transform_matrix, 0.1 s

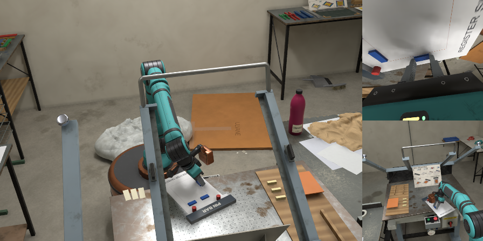R 739 -265 20, 8 43 -90, -99 17 0, 35. Base. Camera 1736 -1172 1090, -67 55 -49, 66 75 -6
matrix: -0.153 -0.985 0.076 0.739 -0.887 0.171 0.429 -0.265 -0.436 -0.001 -0.900 0.020; gripper: 0.035
base: 0.000 0.000 0.000

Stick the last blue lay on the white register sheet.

matrix: -0.153 -0.985 0.076 0.739 -0.887 0.171 0.429 -0.265 -0.435 -0.002 -0.900 0.017; gripper: 0.050
